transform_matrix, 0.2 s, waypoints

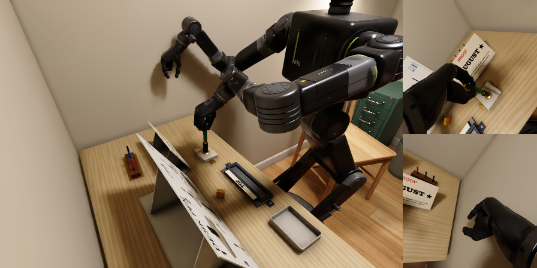R 507 -326 269, 0 0 -100, 100 0 0, 12, tips 15 28 125, 15 65 125, 6 44 75, -10 40 66, -21 39 59. L 422 -47 146, 0 -1 -100, -99 10 0, 6, tips 15 -36 124, 24 -57 125, 6 -55 125, -10 -42 56, -22 -41 51. Base. Camera 596 684 633, -17 -80 -57, -97 23 -3
right matrix: 0.000 1.000 -0.002 0.507 1.000 0.000 0.001 -0.326 0.001 -0.002 -1.000 0.269; gripper: 0.012; thumb: 0.015 0.028 0.125; index: 0.015 0.065 0.125; middle: 0.006 0.044 0.075; ring: -0.010 0.040 0.066; little: -0.021 0.039 0.059
left matrix: -0.103 -0.995 0.000 0.422 -0.995 0.103 -0.010 -0.047 0.010 -0.001 -1.000 0.146; gripper: 0.006; thumb: 0.015 -0.036 0.124; index: 0.024 -0.057 0.125; middle: 0.006 -0.055 0.125; ring: -0.010 -0.042 0.056; little: -0.022 -0.041 0.051
base: 0.000 0.000 0.000

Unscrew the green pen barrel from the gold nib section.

right matrix: 0.000 1.000 -0.002 0.508 1.000 0.000 0.000 -0.326 0.000 -0.002 -1.000 0.268; gripper: 0.011; thumb: 0.014 0.028 0.124; index: 0.015 0.066 0.125
left matrix: 0.755 -0.656 -0.001 0.422 -0.656 -0.755 0.001 -0.048 -0.002 0.000 -1.000 0.146; gripper: 0.000; thumb: 0.017 -0.050 0.119; index: 0.022 -0.050 0.123; middle: 0.006 -0.047 0.121; ring: -0.010 -0.042 0.057; little: -0.021 -0.041 0.052
base: 0.000 0.000 -0.001
